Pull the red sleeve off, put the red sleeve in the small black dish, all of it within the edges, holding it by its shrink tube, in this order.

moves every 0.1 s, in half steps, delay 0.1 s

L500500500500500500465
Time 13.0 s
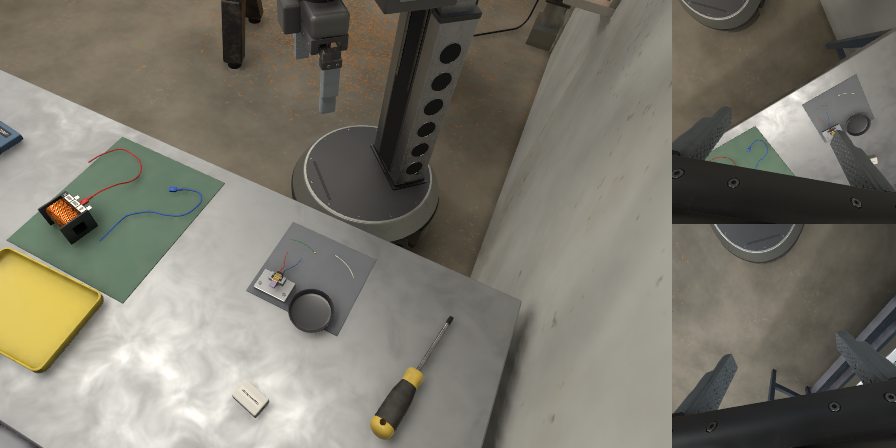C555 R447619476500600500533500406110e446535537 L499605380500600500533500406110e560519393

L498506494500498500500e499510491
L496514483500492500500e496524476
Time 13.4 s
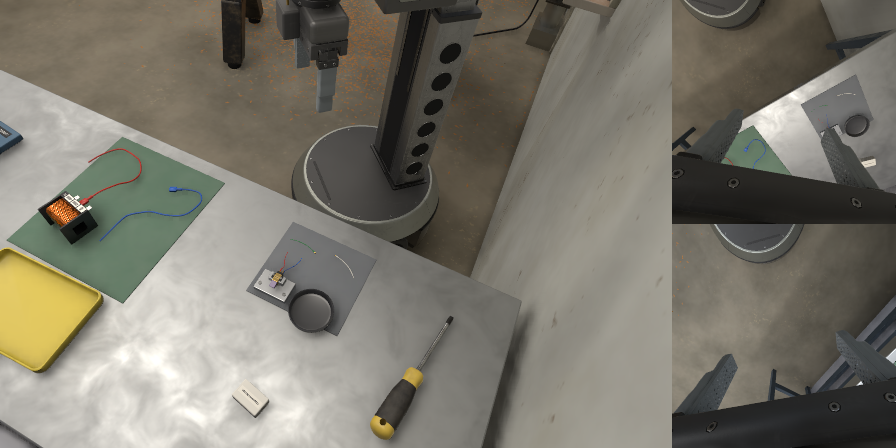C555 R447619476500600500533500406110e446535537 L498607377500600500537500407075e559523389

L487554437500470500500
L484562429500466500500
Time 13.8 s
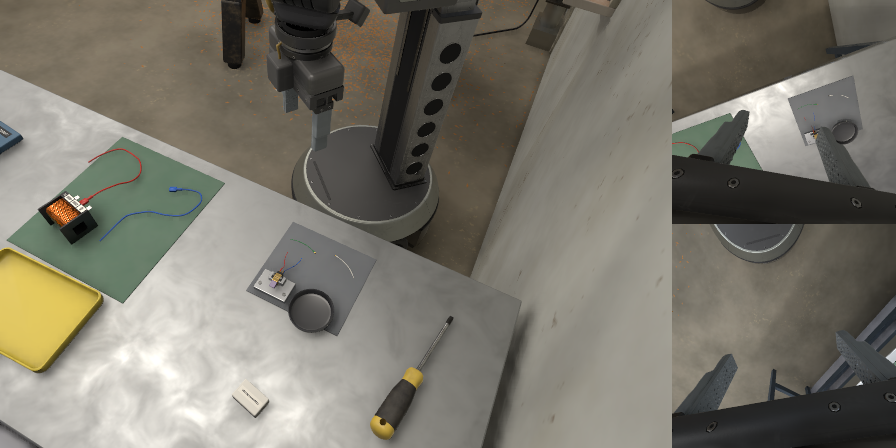C555 R447619476500600500533500406110e446535537 L495619364500600501556500417075e553530382

L484574422498460501500
L483576425497460499500
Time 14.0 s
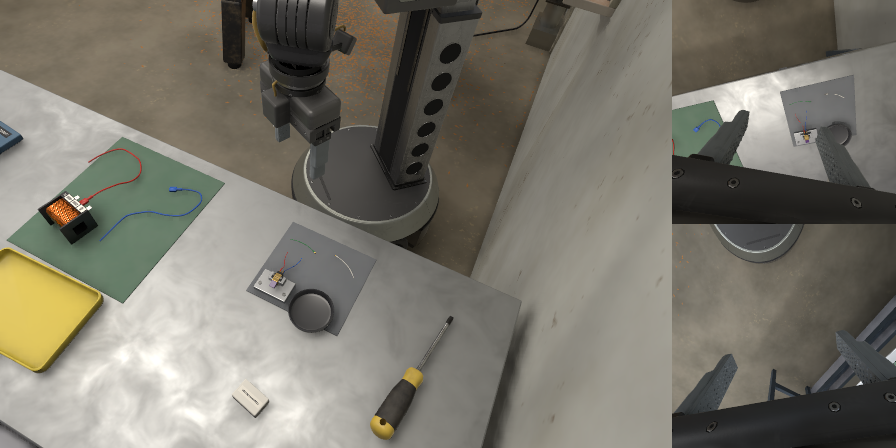C555 R447619476500600500533500406110e446535537 L494626356500600501566500425075e549535379

L484578429498460501500
L485578433498462501500
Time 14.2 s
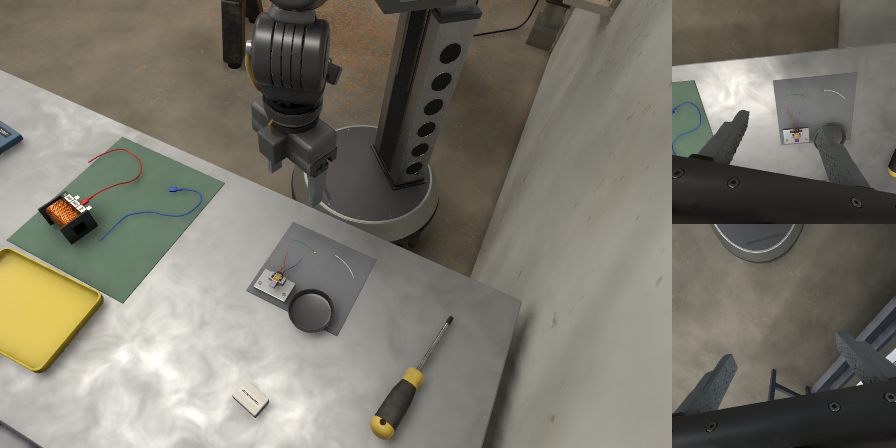C555 R447619476500600500533500406110e446535537 L493633349501600500576500435075e545541376

L487578441498464501500
L488576450498468501500
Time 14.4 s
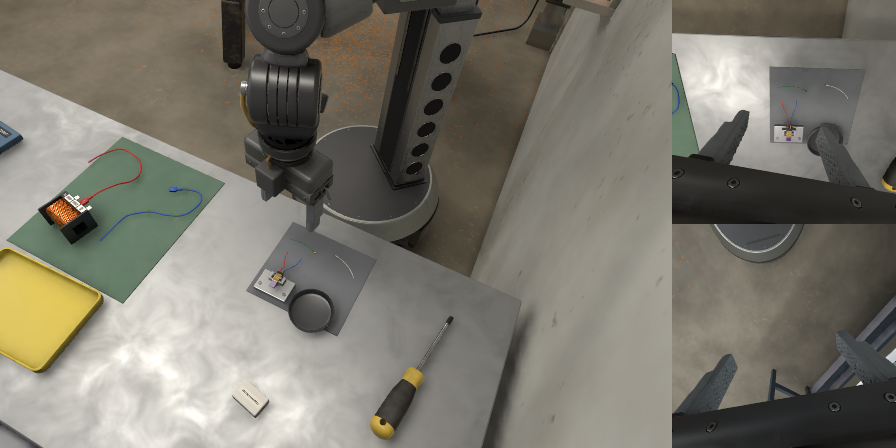C555 R447619476500600500533500406110e446535537 L491641343500600500583500444075e541546374

L493562464498474501500
L494544477498482501500
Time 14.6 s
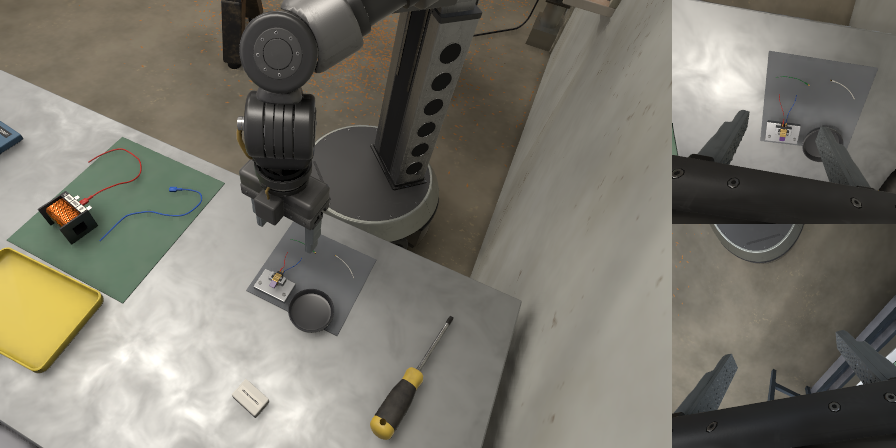C555 R446619476500600500533500406110e446535537 L491648339501600500588500453075e538551372

L496524491498490501500
hold
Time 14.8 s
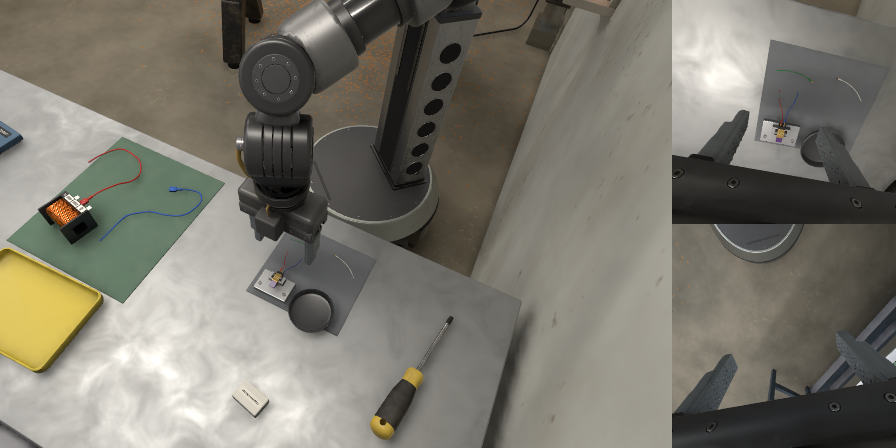C555 R447619475500600500533500406110e446535537 L490651338500600500590500456075e537553372

hold
L500498500500500500500
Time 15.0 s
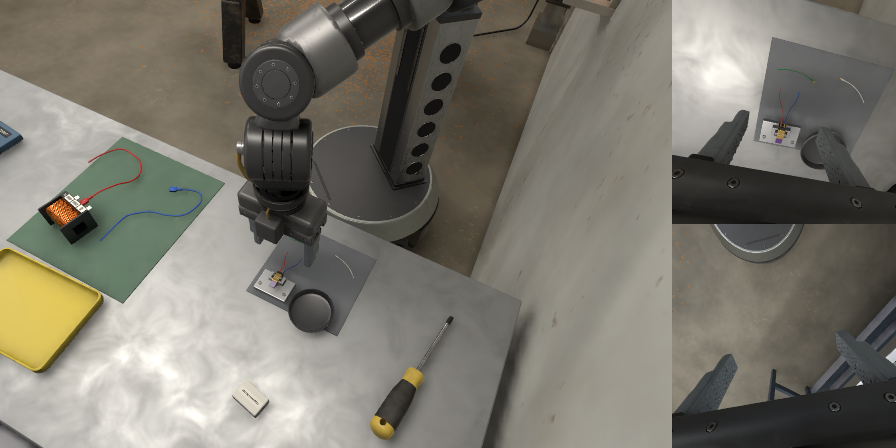C555 R447619476500600500533500406110e446535537 L490651338500600500590500457075e537553371

hold
hold
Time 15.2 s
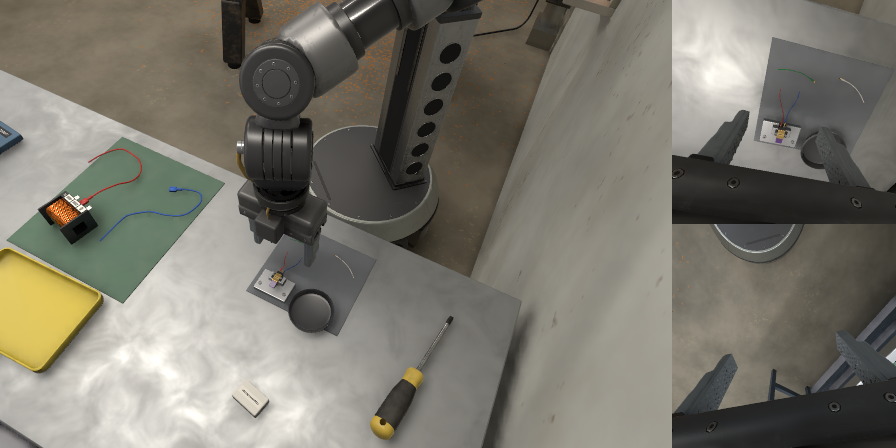C555 R447619476500600500533500406110e446535537 L490651338500600500590500457075e537553371

L500506500500500500460
L499514498500500500460
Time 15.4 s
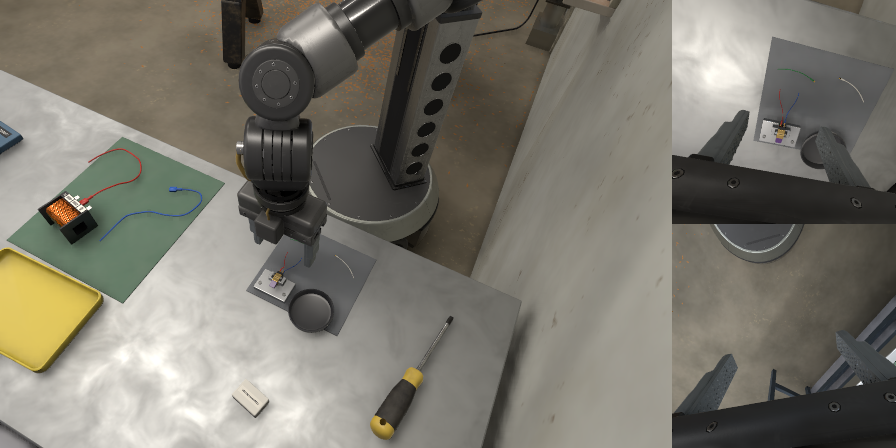C555 R447619476500600500533500406110e446535537 L490651338500600500590500457075e537553371

L499526498500500500460
L498532497500500500460
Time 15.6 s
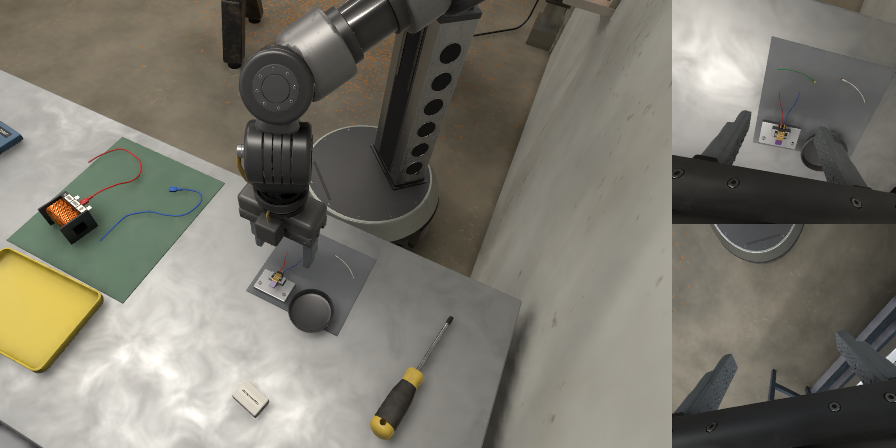C555 R447619476500600500533500406110e446535537 L490653338500600500590500457057e536555371

L499534498500500500460
L501528497500500500472
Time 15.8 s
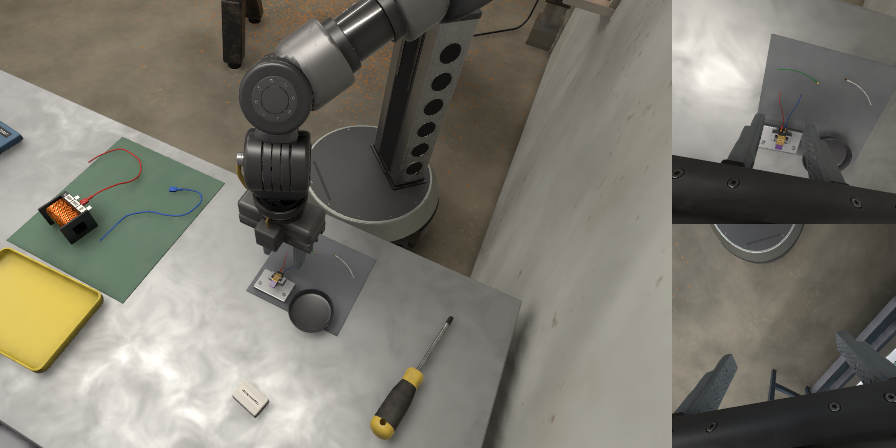C555 R447619476500600500533500406110e446535537 L490657337501600500590500457031e535557371

L500522500
L501518502
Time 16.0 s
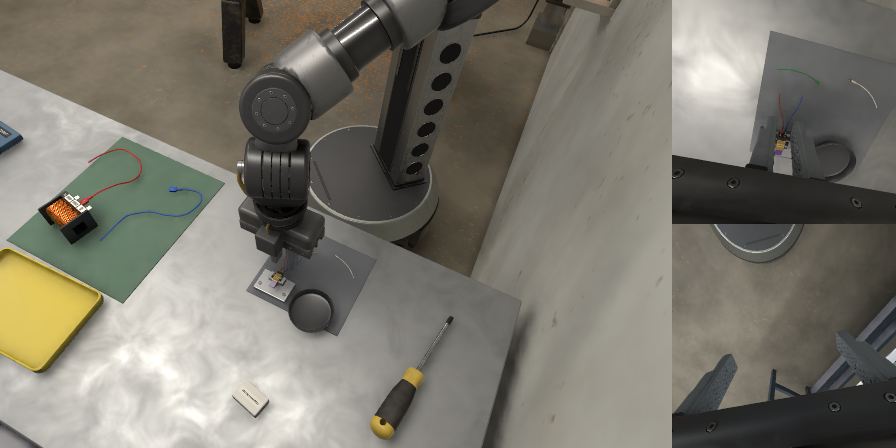C555 R447619476500600500533500406110e446535537 L490659337501600500590500457014e535558370

L501512502
hold
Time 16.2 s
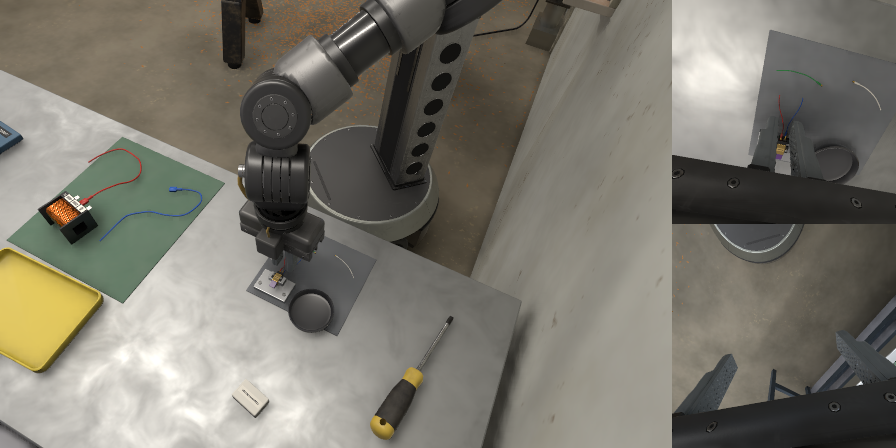C555 R447619476500600500533500406110e446535537 L490661337501600500590500457014e535559370

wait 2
L498500501500502500486
hold
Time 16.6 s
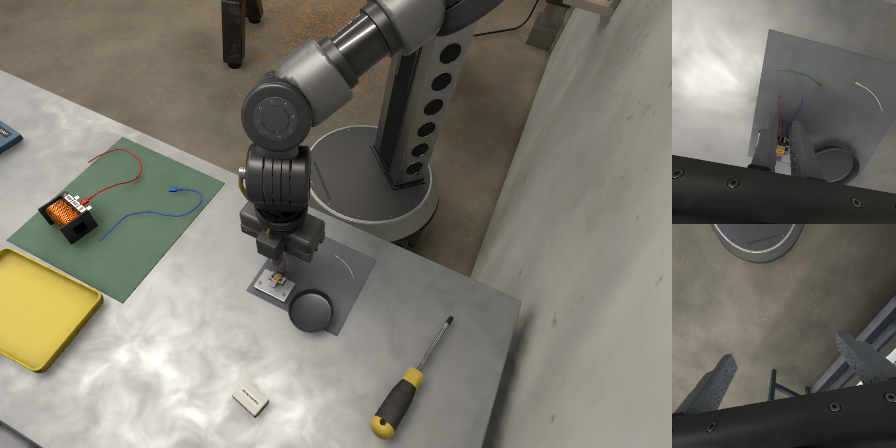C555 R447619476500600500533500406110e446535537 L490661337500600500590500457014e535559370

L500500500
hold
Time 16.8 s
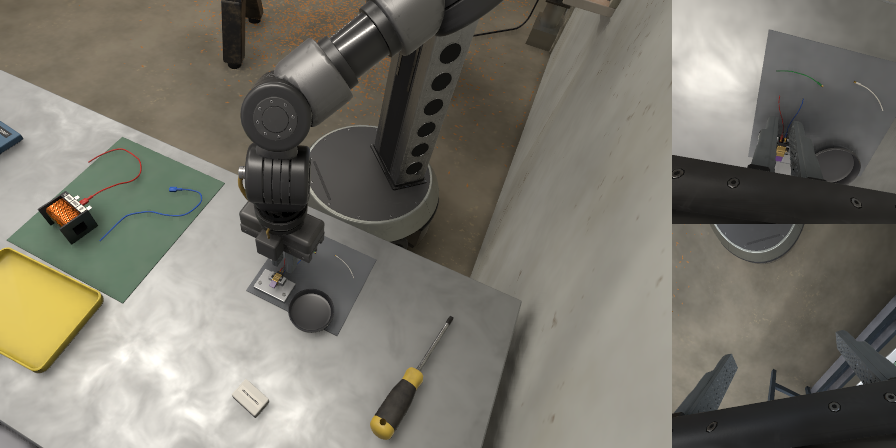C555 R447619476500600500533500406110e446535537 L490661337501600500590500456003e535559370

hold
hold
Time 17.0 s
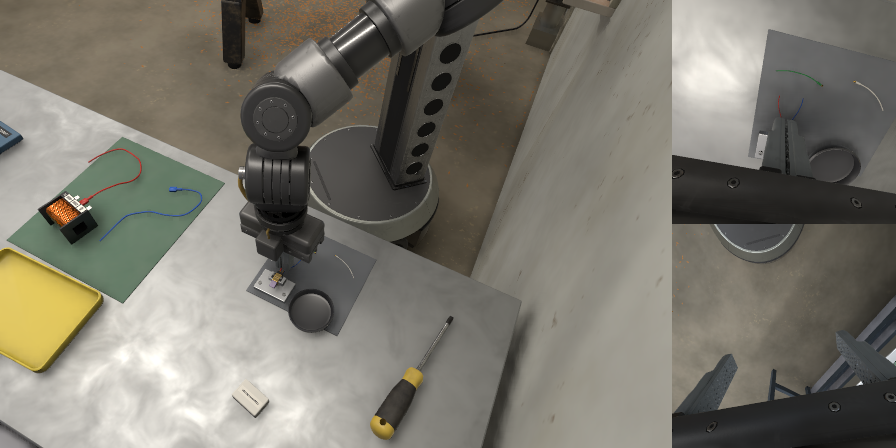C555 R447619476500600500533500406110e446535537 L490661337500600500590500456001e535559370

L502498503
L503498508
L505498511
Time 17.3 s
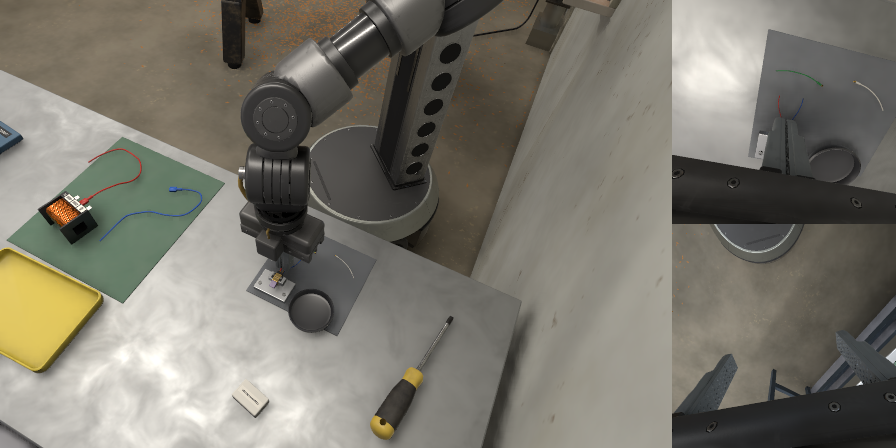C555 R446619476500600500533500406110e446535537 L490661337500600500590500456001e535559370

L507498514
L507498514
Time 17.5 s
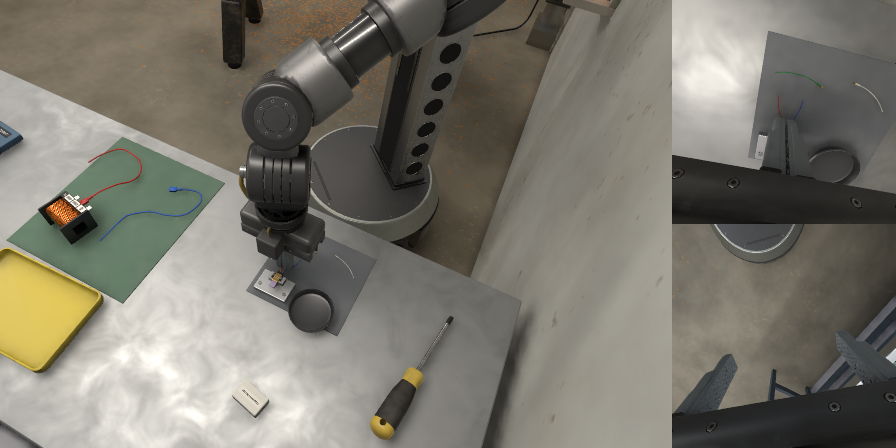C555 R446619475500600500533500406110e446535537 L491661338500600500590500456001e536559370

L506498513
hold
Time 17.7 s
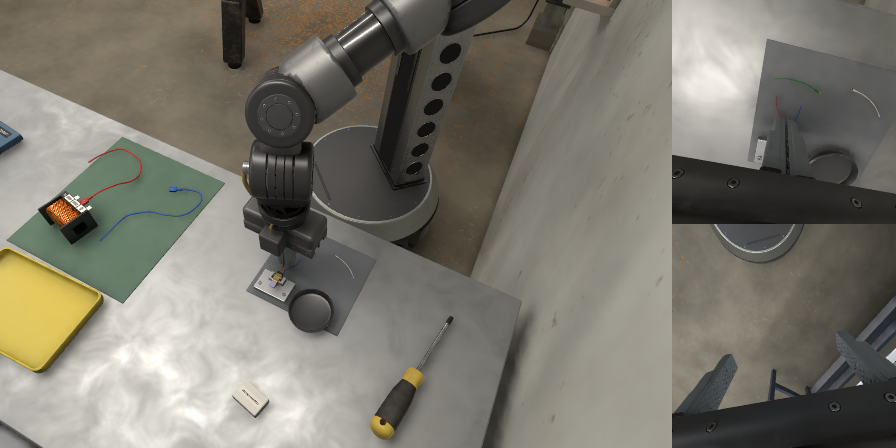C555 R447619476500600500533500406110e446535537 L491660340500600500590500456001e537558370

hold
hold
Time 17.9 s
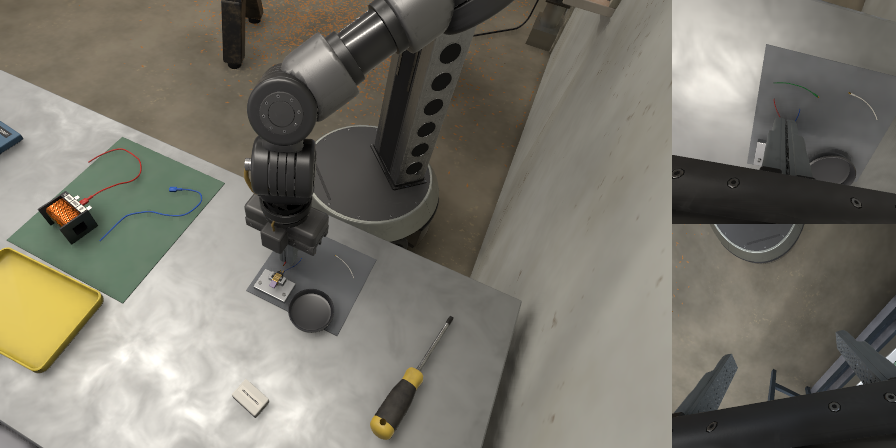C555 R447619476500600500533500406110e446535537 L492661340500600500590500456001e537558370

hold
L501488502
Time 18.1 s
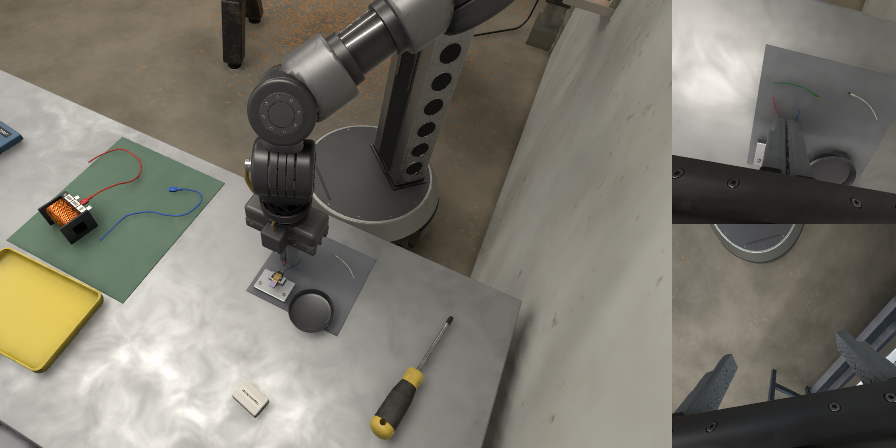C555 R447619476500600500533500406110e446535537 L491661340500600500590500456001e537558370

L502476499503500501500
L504460495
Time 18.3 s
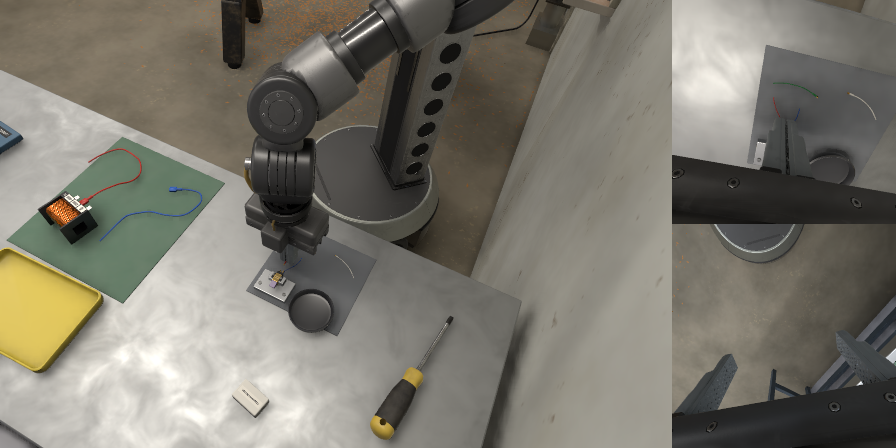C555 R447619476500600500533500406110e446535537 L492659340500600501590500456001e538557370

L510450486503498498500
L519442475505498497500
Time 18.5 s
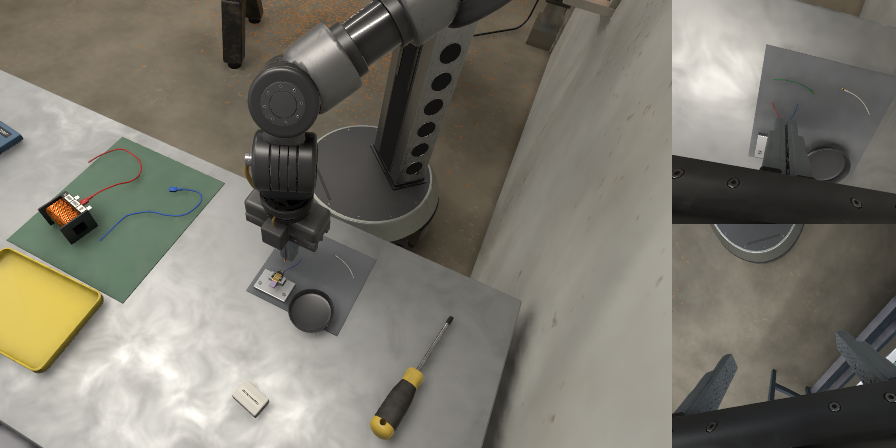C555 R447619476500600500533500406110e446535537 L492654339501600502590500456001e539555370

L527446461505500497500
L533460449505500497500
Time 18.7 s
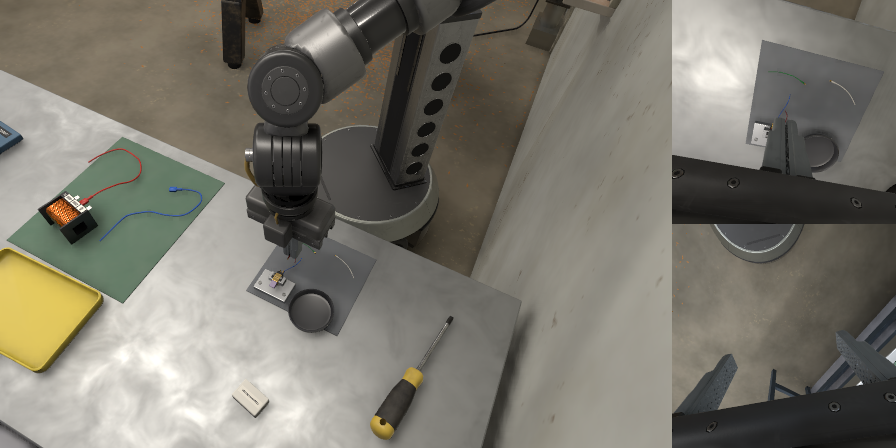C555 R447619476500600500533500406110e446535537 L495649336501600504590500456001e539553371

L539476440505500497500
L539498443505500497500
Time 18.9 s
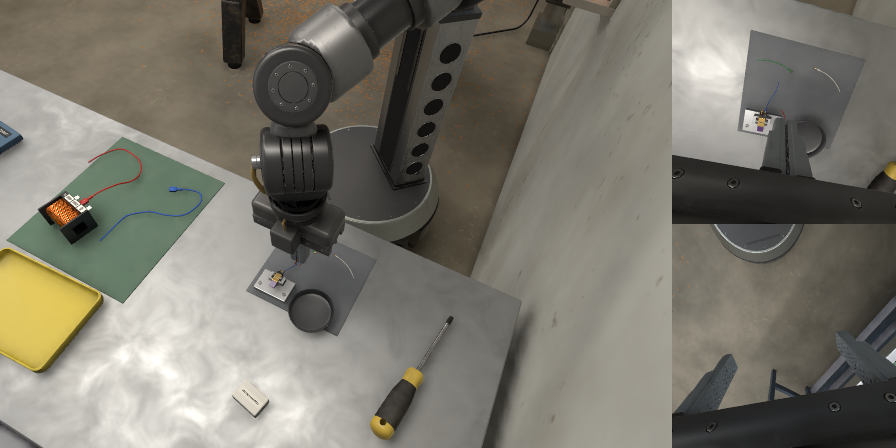C555 R447619476500600500533500406110e446535537 L498646330502600505590500456001e538553371

L534512451505500497500
L522520468
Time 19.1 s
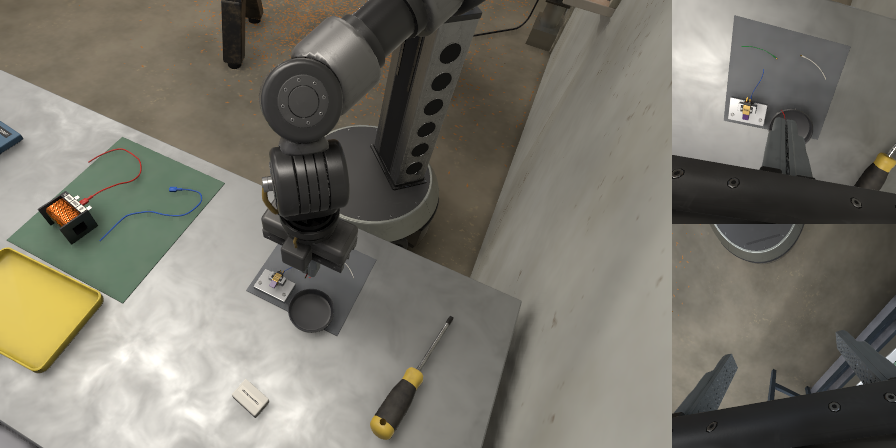C555 R447619476500600500533500406110e446535537 L502647325503600507590500456001e535555371

L512520482502500499500
hold
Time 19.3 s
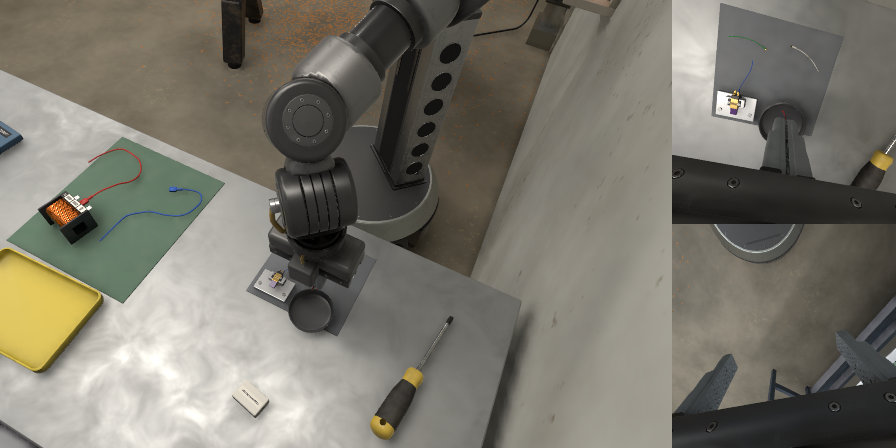C555 R446619476500600500533500406110e446535537 L503649323504600508590500456001e534557371

L502504499
hold
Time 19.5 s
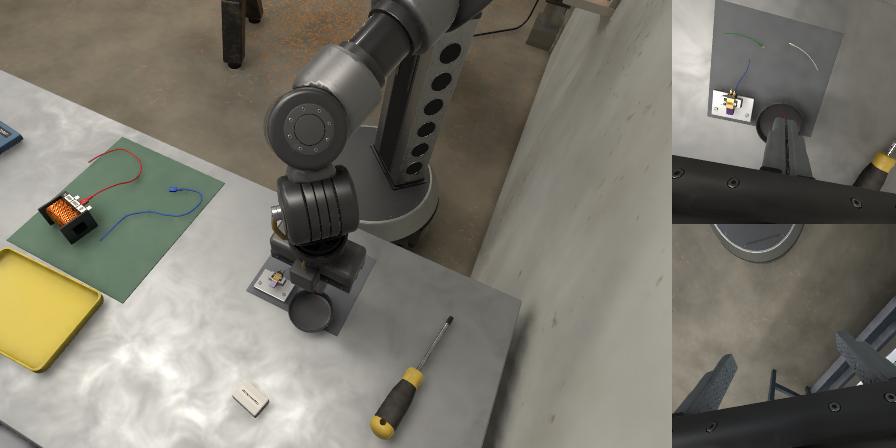C555 R447619476500600500533500406110e446535537 L504649323504600508590500456001e534558370

hold
hold
L499512498
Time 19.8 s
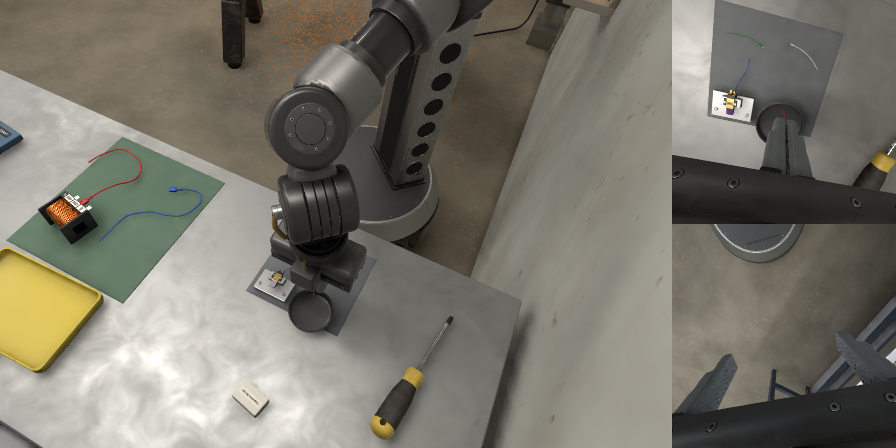C555 R447619476500600500533500406110e446535537 L504649323504600508590500456001e534558370

L498526497
L498536494
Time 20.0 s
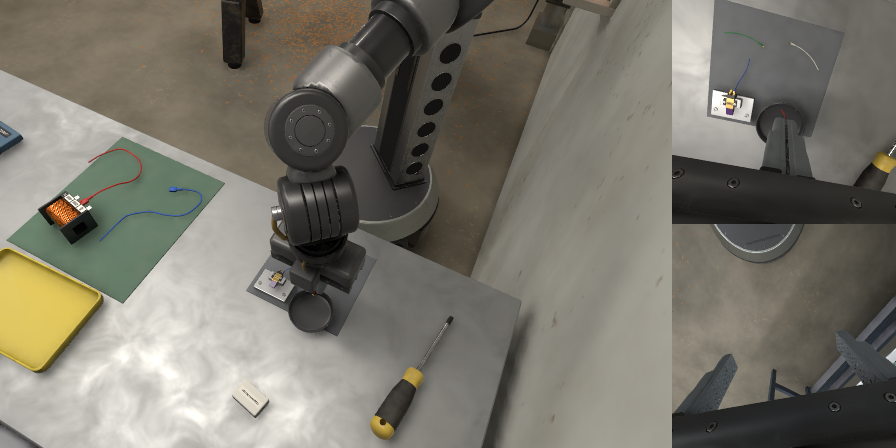C555 R447619476500600500533500406110e446535537 L503652323504600508590500456001e534559370

L496536491
L495534489
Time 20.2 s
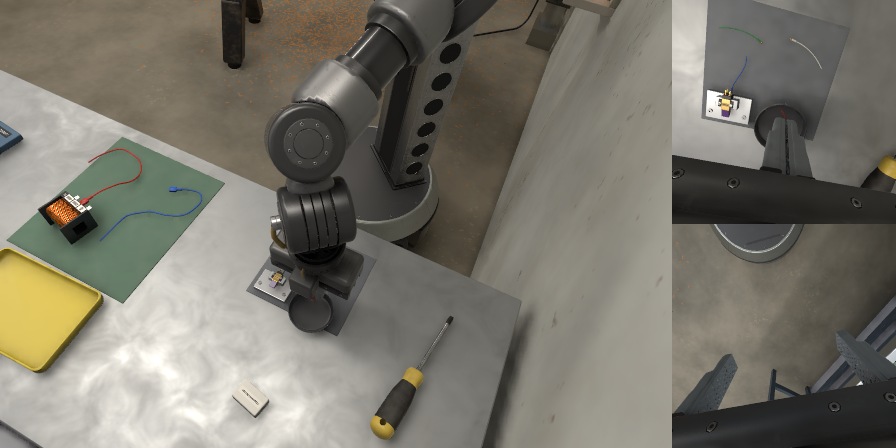C555 R447619476500600500533500406110e446535537 L503655322504600508590500456001e533562369

L494532487
L491528487
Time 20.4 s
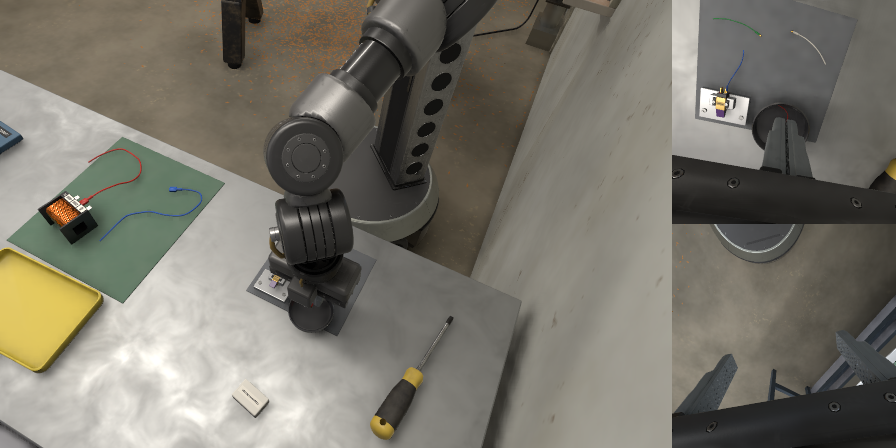C555 R447619476500600500533500406110e446535537 L503658321504600508590500456001e531565369

L494524487
L493518490
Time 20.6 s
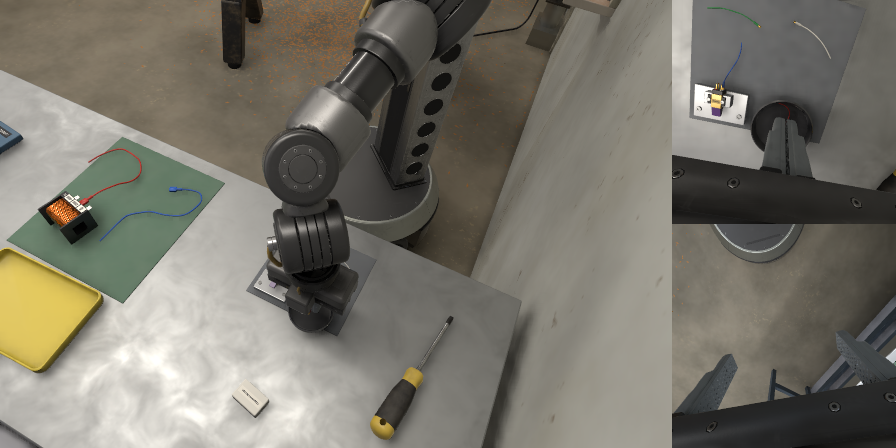C555 R447619476500600500533500406110e446535537 L502661319504600508590500456001e529568369

L498512494
hold
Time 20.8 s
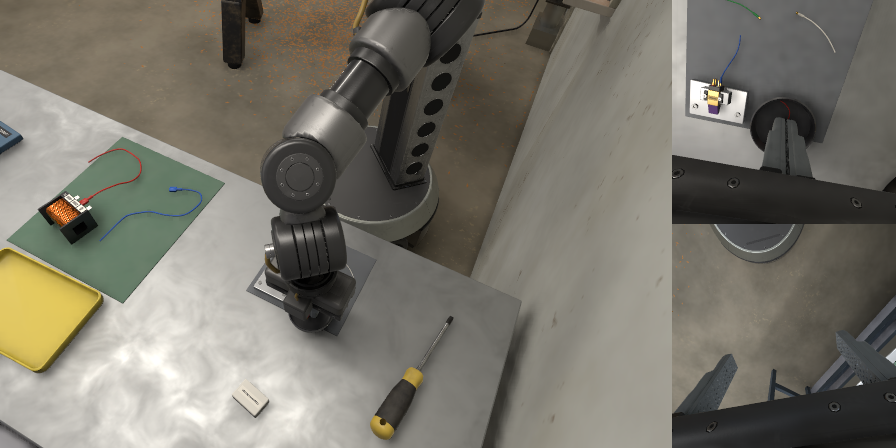C555 R447619476500600500533500406110e446535537 L501662318504600508590500456001e528569369

L500500500
hold
hold
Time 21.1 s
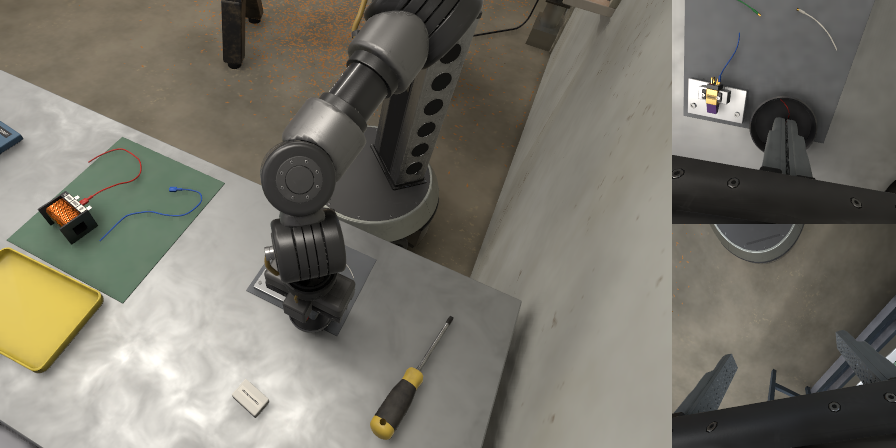C555 R447619476500600500533500406110e446535537 L501662318504600508590500456001e528569369

L500500500499500498513
hold
hold
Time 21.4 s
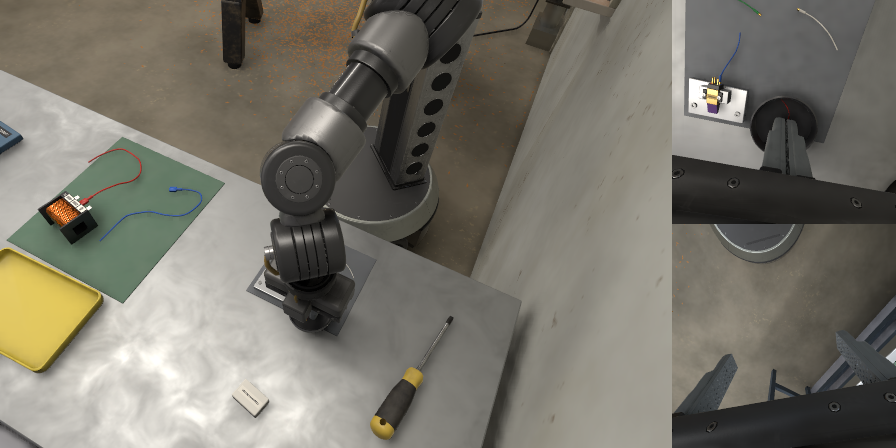C555 R447619476500600500533500406110e446535537 L501663318504600508590500456003e528569369

hold
L501492502
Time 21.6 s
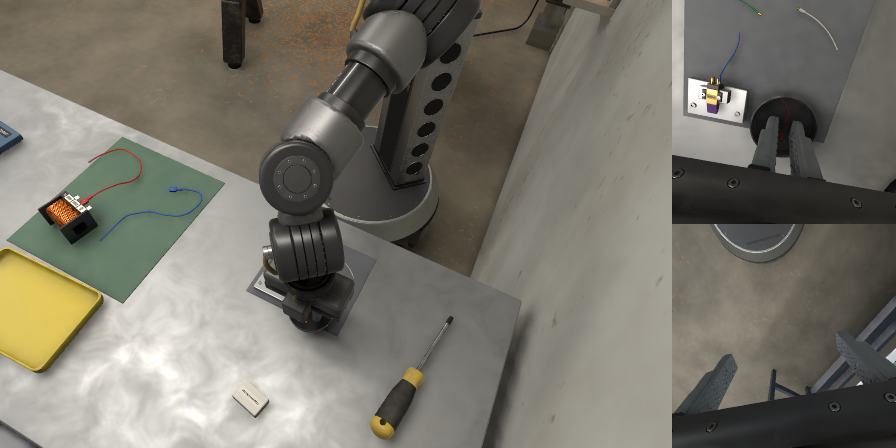C555 R447619476500600500533500406110e446535537 L501663318504600508590499456014e528569369

L500476500
L502452506500500500531
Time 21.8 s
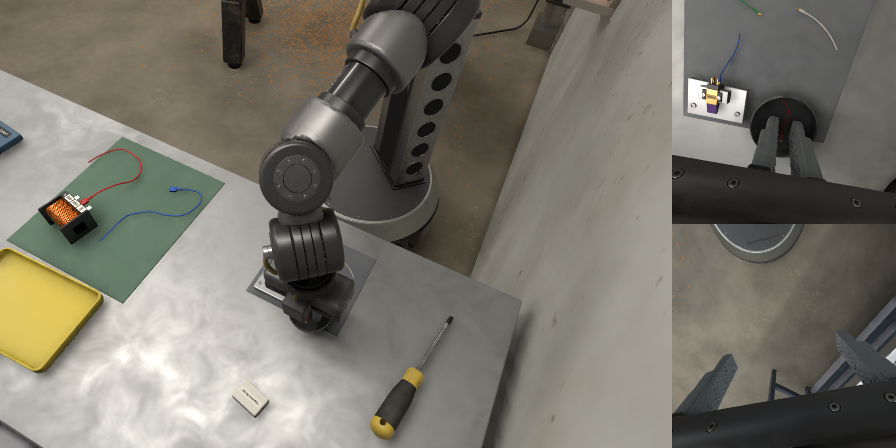C555 R447619476500600500533500406110e446535537 L502662318504600508590499456014e528568369

L504426514
L509408528500500500532
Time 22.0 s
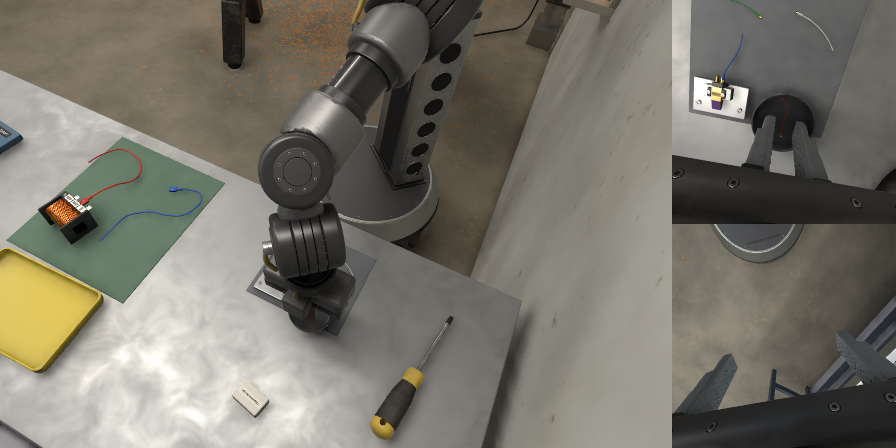C555 R446619475500600500533500406110e446535537 L502657319504600508590499456035e529564370

L514400539
L515420538
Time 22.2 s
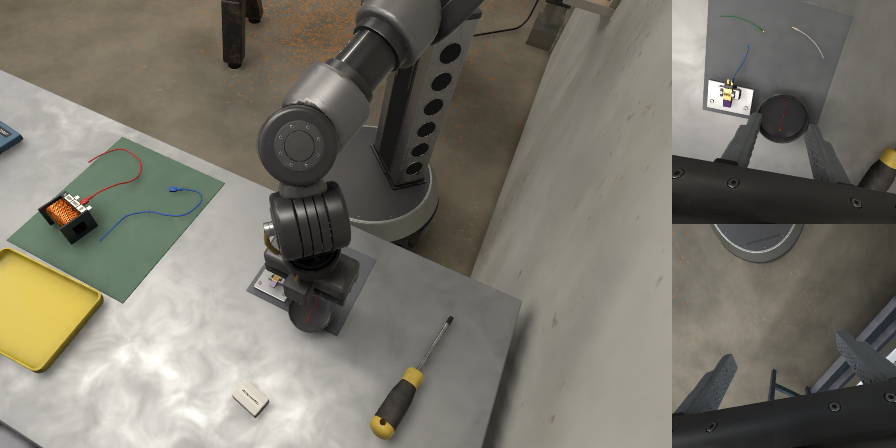C555 R446619476500600500533500406110e446535537 L502648321504600507590500456060e533556371

L511456524
hold
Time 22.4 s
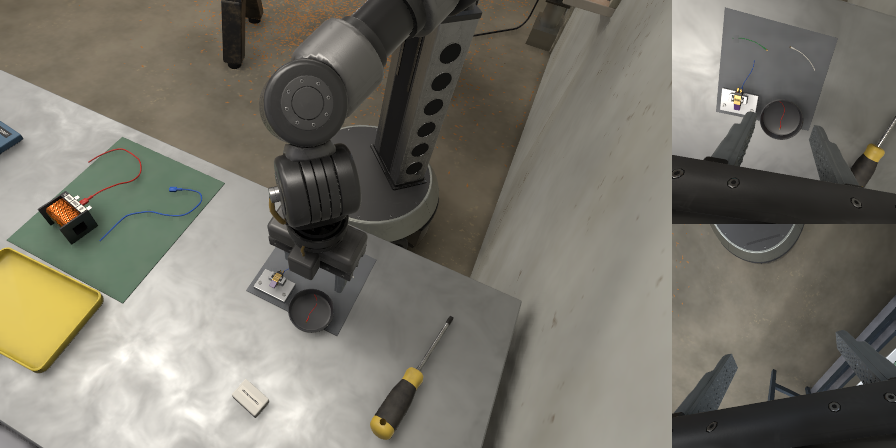C555 R447619476500600500533500406110e446535537 L504640325504600507590500456060e537552372

hold
hold
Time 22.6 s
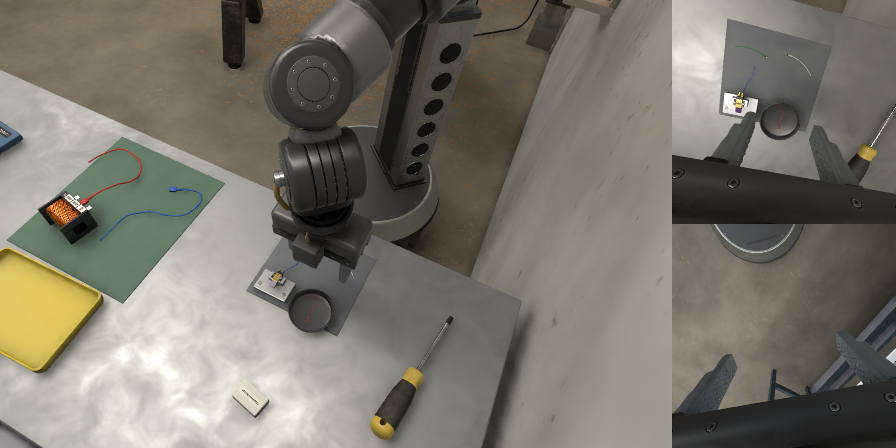C555 R447619476500600500533500406110e446535537 L504640326504600507590500456060e537552372

hold
hold
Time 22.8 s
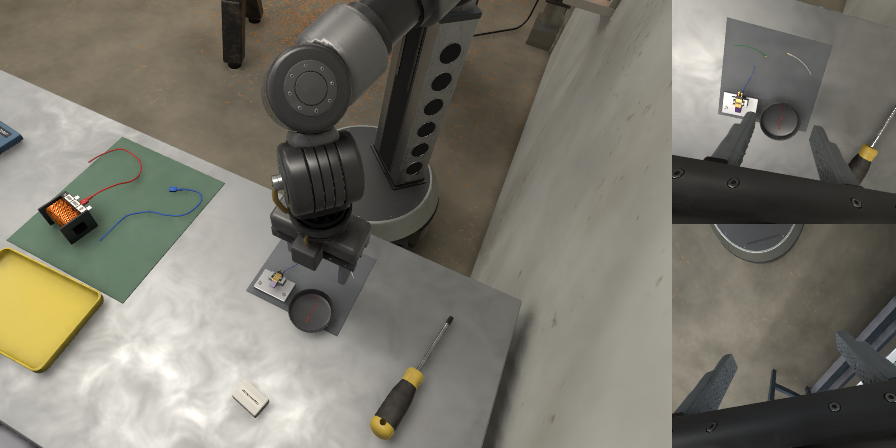C555 R446619475500600500533500406110e446535537 L504640325504600508590499456060e536552372

hold
hold
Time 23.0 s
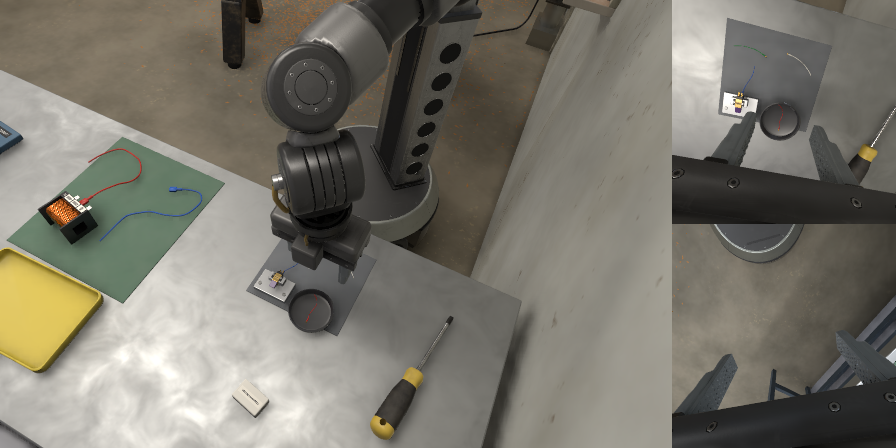C555 R447619476500600500533500406110e446535537 L504640326504600508590499456060e536552372

hold
hold
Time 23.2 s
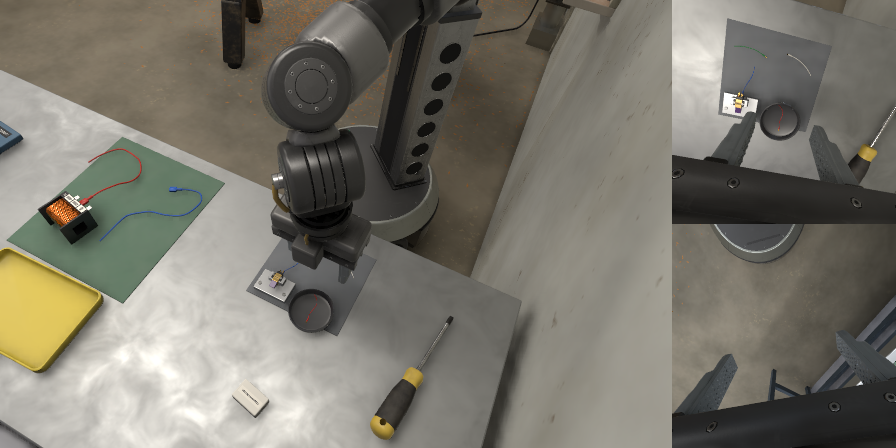C555 R447619476500600500533500406110e446535537 L504640325504600508590499456060e536552372

hold
hold
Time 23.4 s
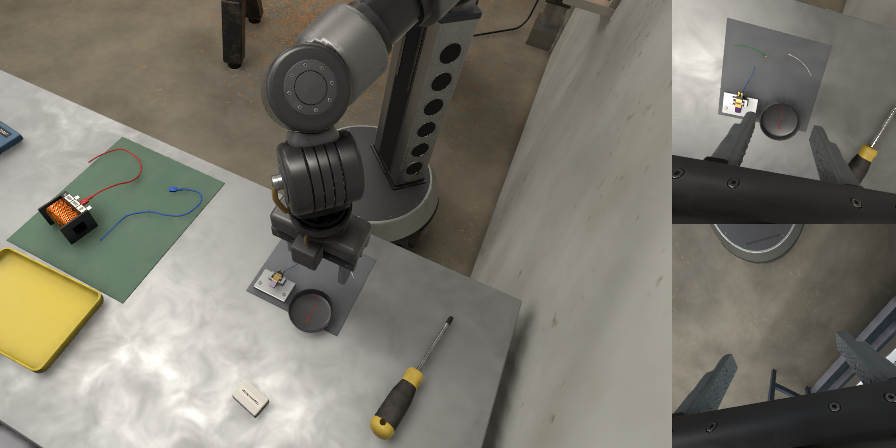C555 R447619476500600500533500406110e446535537 L504640325504600508590499456060e536552372

hold
hold
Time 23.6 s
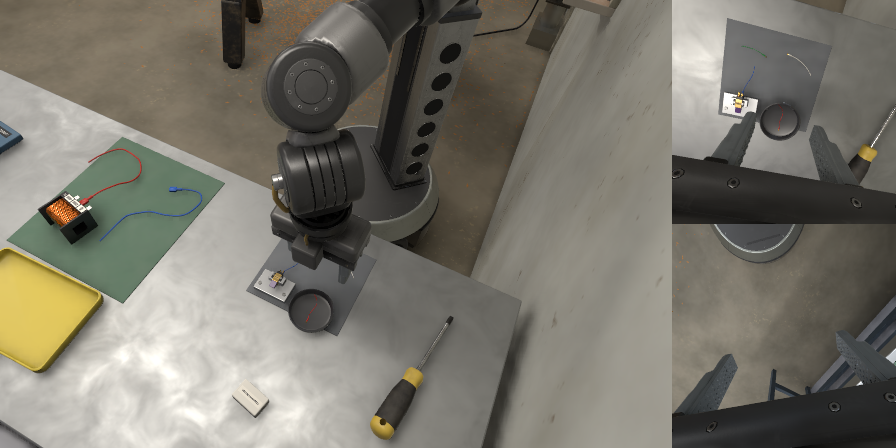C555 R447619476500600500533500406110e446535537 L504640325504600508590499456060e536552372

hold
hold
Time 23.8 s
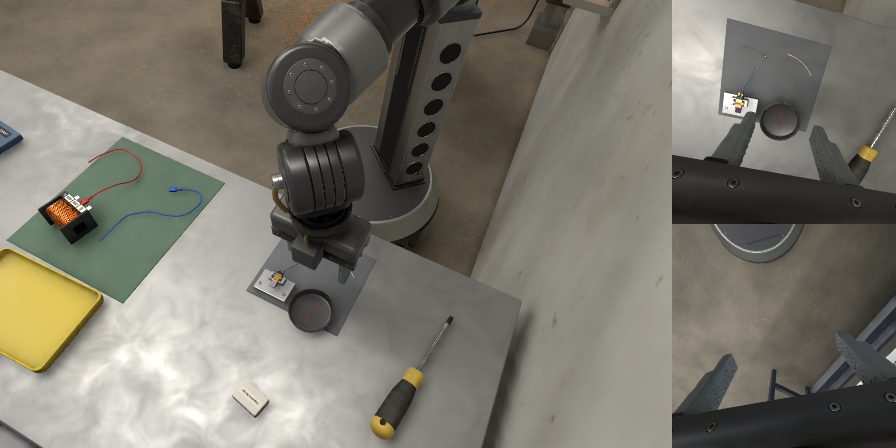C555 R447619476500600500533500406110e446535537 L504640325504600508590499456060e536552372

hold
